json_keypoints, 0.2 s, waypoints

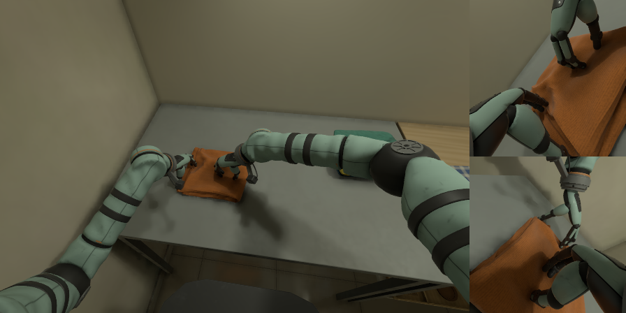R 492 94 20, 1 0 -100, 21 98 0, 32, tips 13 17 105, 18 62 105, 3 62 105. L 482 231 15, 1 0 -100, -97 25 -1, 81, tips 12 11 103, 18 -86 105, 3 -85 105. Base. Head 8 46. Camera 120 12 596, 62 10 -78, 14 -99 -1
{"right": {"points": [489.8, 94.5, 139.9, 486.2, 68.6, 19.9, 497.0, 119.6, 19.9], "thumb": [12.7, 17.1, 104.6], "index": [17.8, 61.9, 104.8], "middle": [3.4, 61.8, 105.2]}, "left": {"points": [480.4, 231.0, 135.1, 433.1, 243.8, 14.6, 530.5, 218.6, 15.7], "thumb": [12.4, 10.6, 103.2], "index": [17.8, -85.9, 105.2], "middle": [3.3, -84.8, 105.3]}, "base": [0.0, 0.0, 0.000], "head": [0.139, 0.803]}

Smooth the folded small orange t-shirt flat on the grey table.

{"right": {"points": [489.5, 94.4, 136.5, 485.8, 68.1, 16.6, 496.6, 119.3, 16.5], "thumb": [13.5, 16.8, 104.8], "index": [17.9, 62.4, 105.0], "middle": [3.4, 61.7, 105.8]}, "left": {"points": [478.2, 232.0, 133.9, 430.7, 244.3, 13.4, 528.3, 220.0, 14.5], "thumb": [12.9, 13.4, 102.4], "index": [17.8, -87.8, 105.2], "middle": [3.3, -89.4, 105.3]}, "base": [0.0, -0.1, 0.000], "head": [0.138, 0.803]}
